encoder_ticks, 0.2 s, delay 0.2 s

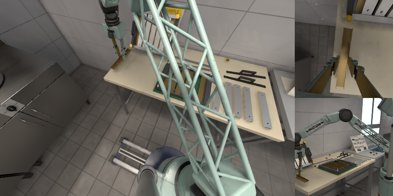R joints -50 51 71 0 58 52, 652 730 78, 1 0 -100, -3 -100 0, 39. Torso joints 41. Base. Camera 42 236 634, 47 20 -86, 39 -92 0
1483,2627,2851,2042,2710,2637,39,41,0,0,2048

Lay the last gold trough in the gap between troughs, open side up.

1514,2571,2954,2046,2668,2605,26,41,0,0,2048
